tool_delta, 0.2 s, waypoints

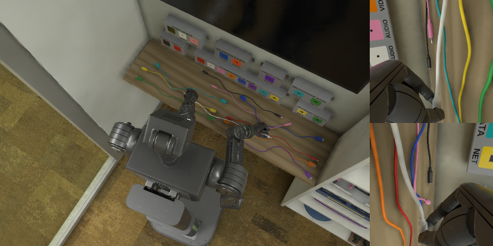R 284 1591 496, 68 64 -37, 47 0 88, 0, tips 12 30 105, 14 48 107, 5 37 58, -8 34 52, -17 33 47. L -105 1591 725, -50 64 59, -77 0 -64, 0, tips 12 -30 105, 13 -50 106, 5 -37 57, -8 -34 51, -17 -33 46. Base. Camera 2504, -7 94 34, 100 7 0

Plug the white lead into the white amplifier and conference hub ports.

R477417477483503486500t503518494i503480492m500500497r500500498l500500497 L488568465508503507499t502483493i503516494m500500497r500500497l500499497 B500500500
